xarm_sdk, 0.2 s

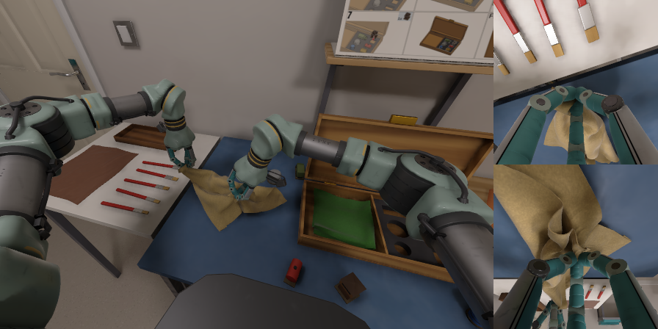R 499 156 66, 0 37 -93, -86 47 19, 0, tips 0 -6 147, 7 7 147, -5 4 147. L 565 365 80, 0 0 -100, 99 17 0, 0, tips 0 6 148, 6 -3 148, -10 -4 147. Base. Head 15 40. Camera 109 24 525, 74 20 -65, 26 -97 0
right.set_servo_cartesian([499.1, 155.8, 66.2, 168.6, 18.8, -122.5])
right.set_gripper_position(0)
right.move_thumb(0.0, -5.8, 147.2)
right.move_index(7.0, 7.3, 146.5)
right.move_middle(-4.7, 4.4, 146.7)
left.set_servo_cartesian([565.0, 365.1, 79.9, 179.9, -0.1, 99.6])
left.set_gripper_position(0)
left.move_thumb(0.0, 6.0, 147.6)
left.move_index(6.0, -2.9, 147.6)
left.move_middle(-9.8, -4.2, 147.0)
base.move(0.0, 0.0, 0.0)
head.move(14.9, 39.9)

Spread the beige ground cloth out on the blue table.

right.set_servo_cartesian([493.1, 150.9, 85.3, 169.6, 17.9, -121.7])
right.set_gripper_position(85)
right.move_thumb(0.0, 12.1, 136.6)
right.move_index(-12.1, -6.9, 132.3)
right.move_middle(15.1, -8.7, 131.6)
left.set_servo_cartesian([554.8, 364.1, 98.3, 179.9, -0.1, 99.6])
left.set_gripper_position(103)
left.move_thumb(0.0, -13.6, 136.0)
left.move_index(-17.5, 10.0, 130.6)
left.move_middle(13.6, 8.5, 131.3)
base.move(0.1, -0.1, 0.0)
